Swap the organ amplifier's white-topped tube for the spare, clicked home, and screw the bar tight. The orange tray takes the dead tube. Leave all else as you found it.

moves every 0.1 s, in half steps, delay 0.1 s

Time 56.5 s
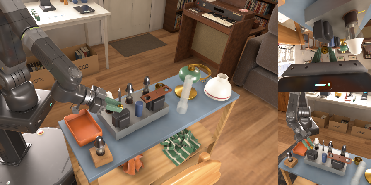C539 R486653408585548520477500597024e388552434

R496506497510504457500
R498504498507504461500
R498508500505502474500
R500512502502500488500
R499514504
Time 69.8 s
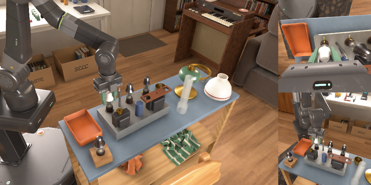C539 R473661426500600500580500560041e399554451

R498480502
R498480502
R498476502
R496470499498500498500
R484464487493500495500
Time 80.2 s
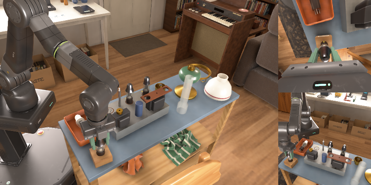C539 R470668373500600500588500547041e410564426

R498456502
R498448502
R500436502
R500418502
R499410508
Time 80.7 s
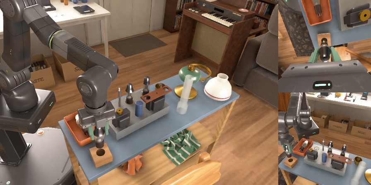C539 R470652373500600499588500547041e405561428

R498424536500496500500
R500448569502494500500
R500474589500492500500
R501494598500492500500
R502502602500492500500
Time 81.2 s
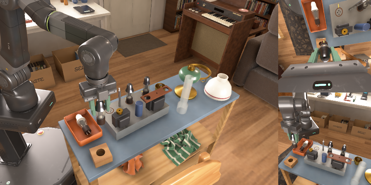C539 R471637388500600499586500551041e398555437

R502502600502492500500
R501500600502492500500
R501502600500492500500
R501510596500492500500
R501522586502492500500
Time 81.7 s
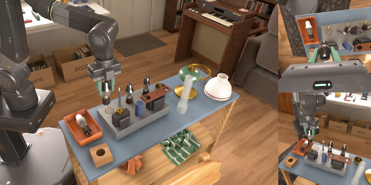C539 R472637416500600499582501557041e391551448

R500548555
R500568522500498498500
R499566504
R498548500
R496526499
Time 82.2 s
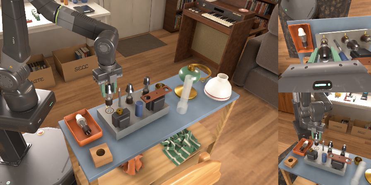C539 R473651426500600500580500560041e394552452

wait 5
R498502500
hold
hold
hold
R500504500
R500508500
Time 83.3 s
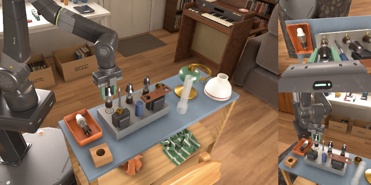C539 R472653426500600500580500560041e395552452

R500510500500498500500
R500510502
R500510502500498500500
R500510502
R498510500
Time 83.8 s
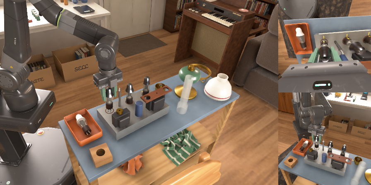C539 R473656426500600500579500561041e397553451

R498510500
R498512500
R498512500
R498510500
R498510502
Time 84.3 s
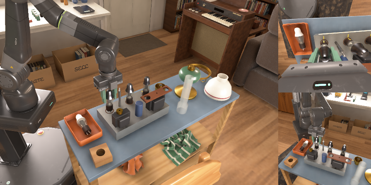C539 R473659426500600500579500561041e398553451

R498510502
R498510500
R498508500502500500500
hold
hold
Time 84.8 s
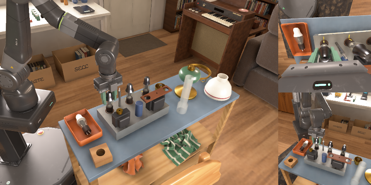C539 R473661426500600500579500561041e399554451

R498510502
R498514502
R498516502
R500520502
hold
R500518502
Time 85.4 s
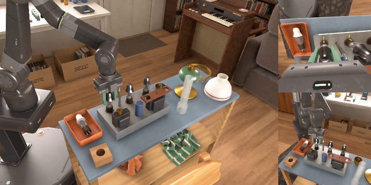C539 R473661426500600500579500561041e399554451

R500514502
R500510502
R500504502
R500500502
hold
hold
R498500502
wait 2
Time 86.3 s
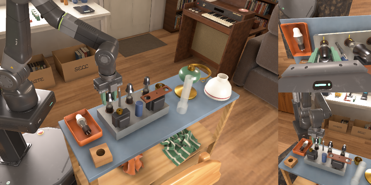C539 R473661426500600500579500561041e399554451

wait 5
R498500502500500500514
hold
hold
hold
hold
R498502500
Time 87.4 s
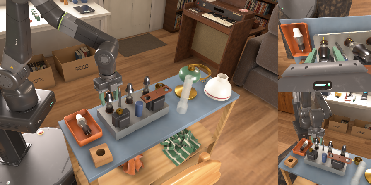C539 R473661426500600500579500561055e399554451

R498498500
R498476500
R500450500
R500426500
R502414502500496500507
R515424505500484500500
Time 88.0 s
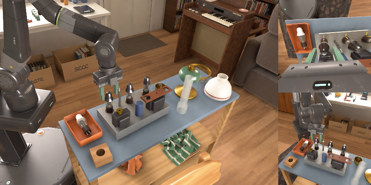C539 R473650426500600500579500561055e394552452

R535446508500470502500
R556474514500452502500
R574494517500438500500
R580502520500432500500
R580502520500430498500
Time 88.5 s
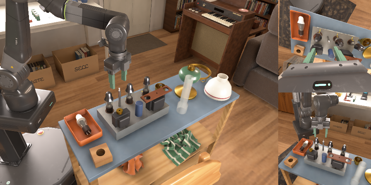C539 R485637428500600500552500585062e400554452

R580502518500430498500
R580502518500430500500
R580502520500432500500
R580502520500432498500
R578504518500432498500
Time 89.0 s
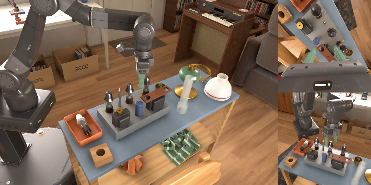C539 R508638434499600500488500599062e419565454

R570510517500436498500
R553528511500452498500
R531542508500470498500
R513546504
R502542500500498500500
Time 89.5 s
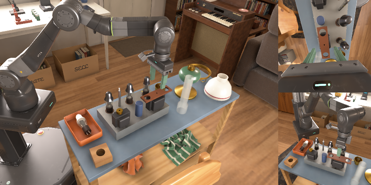C539 R525643437500600500441500581062e434579455

R498524500
hold
hold
hold
R498520500500500500494
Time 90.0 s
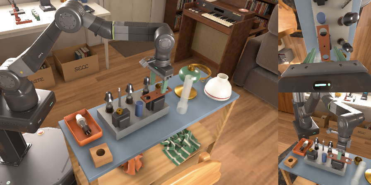C539 R526649437500600500440500580062e436580455

R498538500
R498542500
R498536500
R498522500
hold
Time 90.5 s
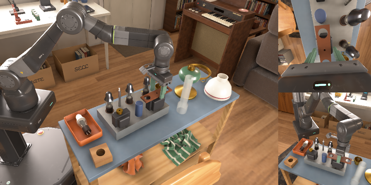C539 R526657437499600500440500580056e437581455

hold
R496500499500500498481
hold
R498500500
hold
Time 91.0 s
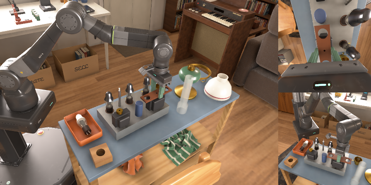C539 R526658437500600500440500580042e436581455

R498500500500500500494
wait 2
R498474500
R496448499
R484434499
R470436499
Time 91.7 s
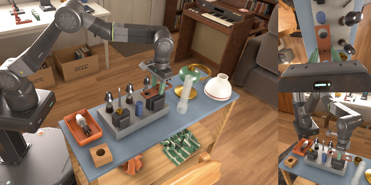C539 R525650437500600500440500580042e436580455

R444458494
R422486492
R412498492
R410500492
R412502490
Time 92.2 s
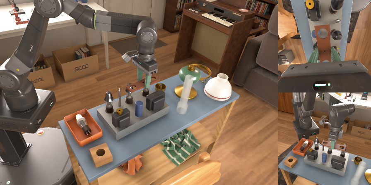C539 R507643436501600500440500580042e420566455

R412502490
R418500493
R428500495
R452510496
R476518498
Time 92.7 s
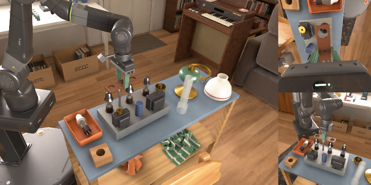C539 R486643434501600500440500580042e402555454

R490522500
R496522499
R498520500
R498518500
R498512500
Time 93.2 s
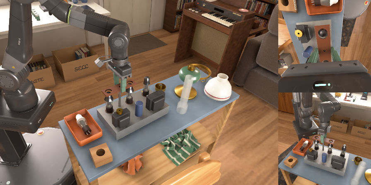C539 R484648434500600500440500580042e401554454

hold
hold
R498506500
R498512500
R498514500
R500512500500500500512
